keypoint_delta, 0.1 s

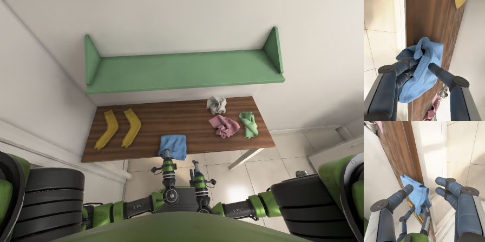R 66 777 178, -15 61 78, -3 78 -62, 44, tips 0 -31 145, 12 30 146, -12 30 147. L -84 772 249, -14 61 78, -5 -79 61, 16, tips 0 16 145, 12 -18 146, -12 -17 146. Base. Camera 1611, 0 85 52, 100 0 0

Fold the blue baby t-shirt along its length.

Rt500500501i500501500m500500500 L500502499500505497500494505t500496500i500504500m500504500
